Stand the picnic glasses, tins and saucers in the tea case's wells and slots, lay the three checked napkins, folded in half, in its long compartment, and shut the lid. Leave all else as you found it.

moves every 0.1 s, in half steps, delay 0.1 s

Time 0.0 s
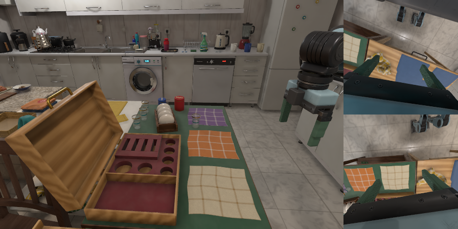C527 R586571362501600500508500400110e656531387 L587561272500600501508501400110e591543204

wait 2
B500498501
B500496502
B500493503
B499491504
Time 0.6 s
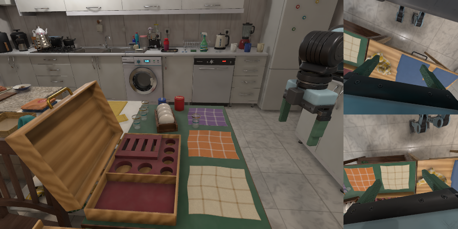C527 R585571362501600500508500400110e656531388 L587561272500600501509501400110e592543204

B499489505
B499487506
B499485507
B499484508
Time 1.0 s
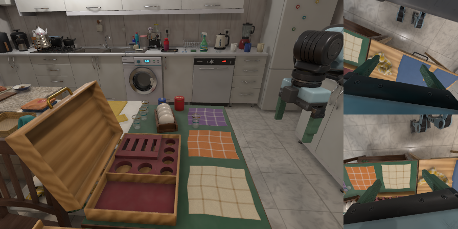C527 R584571366501600500510500400110e654531392 L587561276500600501510501401110e592543208

B499482508
B499480509
B499477510
B499476512
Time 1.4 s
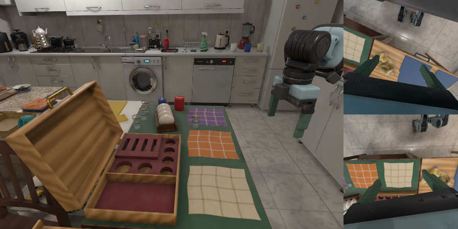C527 R581571371501600500512500401110e651531399 L586561282499600501513501401110e594543213

B499474512
B499473513
B499471513
B498470514
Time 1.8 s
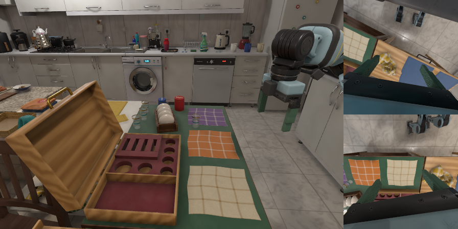C527 R576571379501600500516500401110e645531409 L585561290499600501516501401110e595543222

B498468515
B498467516
B499465516
B499465516
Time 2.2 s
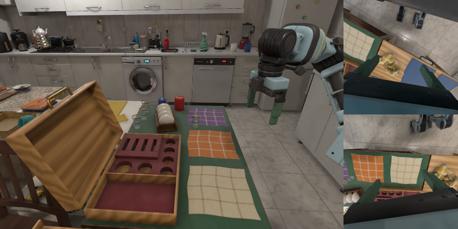C527 R572571387501600500520500402110e638531422 L584561298499600501520501402110e597543232

B498464517
B498463517
B498462518
B498461518
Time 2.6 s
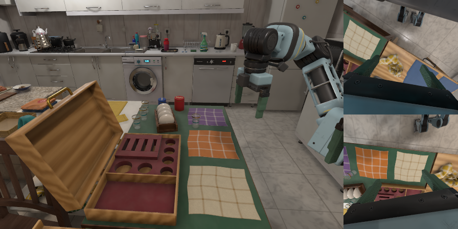C527 R564570399501600500525500403110e630531435 L581561311499600501526501403110e598543243

B498460518
B499459519
B499459519
B498459519
